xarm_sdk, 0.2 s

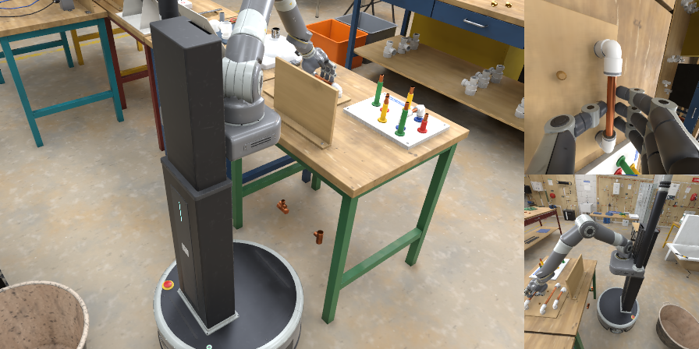R 720 339 60, 58 1 -81, 81 1 59, 11, tips 0 -19 175, 30 15 178, 0 15 178, -30 15 178. Base. Camera -563 -973 936, 46 64 -62, 82 -58 2
arm.set_servo_cartesian([720.1, 338.5, 60.0, 144.2, 0.0, 90.8])
arm.set_gripper_position(60)
arm.move_thumb(0.0, -19.3, 175.4)
arm.move_index(30.3, 14.6, 178.1)
arm.move_middle(0.0, 14.7, 177.9)
arm.move_ring(-30.3, 14.9, 177.7)
base.move(0.0, 0.0, 0.0)

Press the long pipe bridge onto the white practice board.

arm.set_servo_cartesian([720.0, 338.6, 60.3, 144.2, 0.0, 90.8])
arm.set_gripper_position(0)
arm.move_thumb(0.0, -3.9, 169.2)
arm.move_index(30.3, 6.8, 175.3)
arm.move_middle(0.0, 7.0, 175.1)
arm.move_ring(-30.3, 7.9, 175.1)
